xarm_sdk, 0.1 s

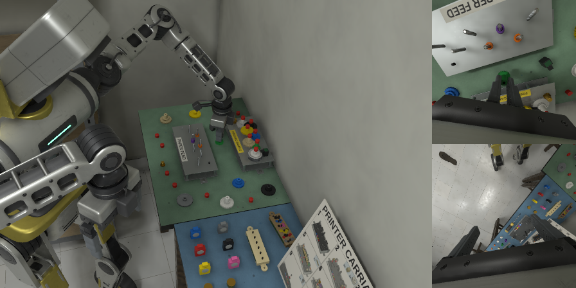R 379 -140 437, 0 0 -100, 0 100 0, 110. L 269 533 64, 0 0 -100, -21 98 0, 13. Base. Camera 733 -484 1129, -30 64 -70, 88 47 5
right.set_servo_cartesian([378.9, -139.6, 436.5, -180.0, 0.0, 180.0])
right.set_gripper_position(850)
left.set_servo_cartesian([269.1, 533.3, 63.6, 179.8, 0.1, -167.6])
left.set_gripper_position(99)
base.move(0.0, 0.0, 0.0)

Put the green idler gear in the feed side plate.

left.set_servo_cartesian([265.4, 518.2, 103.2, 179.9, 0.0, -167.6])
left.set_gripper_position(69)
base.move(-0.2, 0.0, 0.0)
